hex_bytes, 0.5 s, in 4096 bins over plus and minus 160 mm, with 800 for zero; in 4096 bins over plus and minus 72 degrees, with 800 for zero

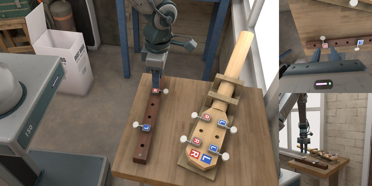R 40 493 513, 1 100 -1, -24 0 -97, 34. Camera 588, -2 73 68, 100 3 0

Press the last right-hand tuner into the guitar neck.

7CF7E98B28087EF7F6B1A
